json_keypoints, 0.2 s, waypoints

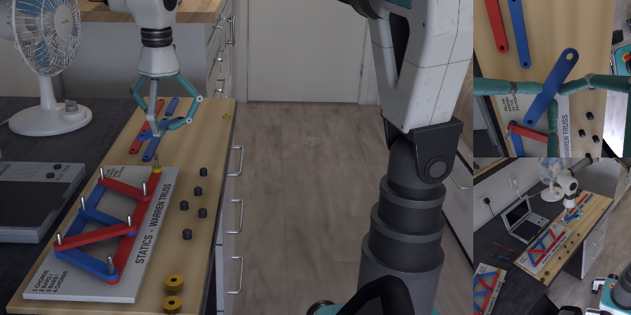R 463 -205 75, -1 -1 -100, -65 76 0, 21, tips 0 -21 167, 13 8 167, -12 8 167. Base. Camera 495 778 513, -16 -88 -44, -98 18 0
{"arm": {"points": [463.9, -203.9, 194.7, 476.3, -220.0, 74.7, 449.7, -189.1, 74.8], "thumb": [0.0, -20.8, 166.9], "index": [12.9, 7.9, 166.8], "middle": [-11.9, 8.1, 166.9]}, "base": [0.0, 0.0, 0.000]}

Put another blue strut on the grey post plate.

{"arm": {"points": [497.0, -144.5, 194.5, 504.1, -155.1, 74.5, 490.3, -133.2, 74.5], "thumb": [0.0, -15.0, 164.1], "index": [12.2, 3.8, 165.5], "middle": [-11.0, 3.6, 165.5]}}
